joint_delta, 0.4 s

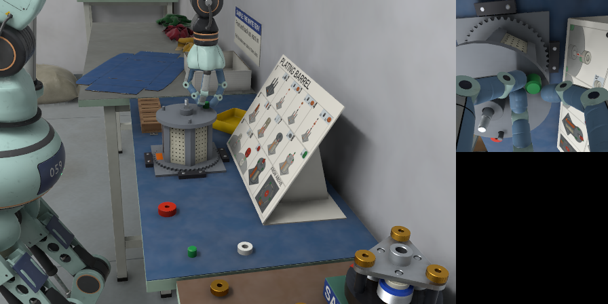R joints -13 16 110 -2 45 31, 424 102 142, 1 1 -100, 96 -29 0, 17, tips 0 -15 143, 2 19 141, -14 -8 140. Torso joints 260. Base. Camera 586 -1060 556, -8 90 -43, 99 10 3

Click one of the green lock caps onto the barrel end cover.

R499482489500528500513t500491503i518493506m494518507 B500500500
